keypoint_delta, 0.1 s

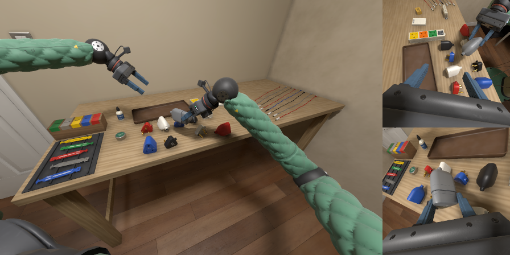R -13 305 501, -63 70 33, 60 17 78, 50. L -229 206 613, 70 71 10, 3 12 -99, 84. Camera 431, 0 59 81, 100 0 0

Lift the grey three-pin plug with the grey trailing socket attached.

R483488516512509510493491503 L517512503489504489514495486
